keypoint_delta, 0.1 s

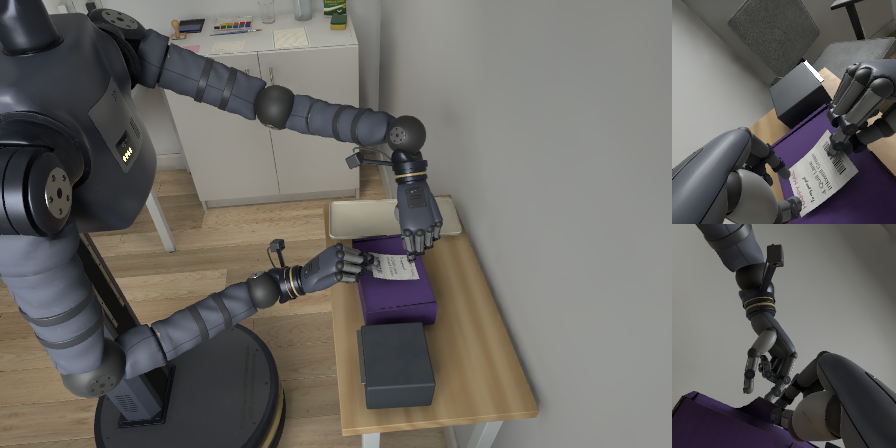R 42 670 594, 93 34 12, 35 -93 -9, 0, tips 15 43 125, 16 54 125, 7 44 65, -10 42 58, -22 41 52. L 116 652 613, 4 100 -3, -12 3 99, 11, tips 15 -28 124, 16 -65 126, 6 -44 75, -10 -40 66, -21 -39 60. Base. Camera 755, -3 68 73, 100 4 0

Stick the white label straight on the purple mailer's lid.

R501500500500500499500500499t501505498i501494498m500500500r500499500l500500500 L501506496500500496499500505t500500500i500500500m500500499r500500500l500500500 B500500500
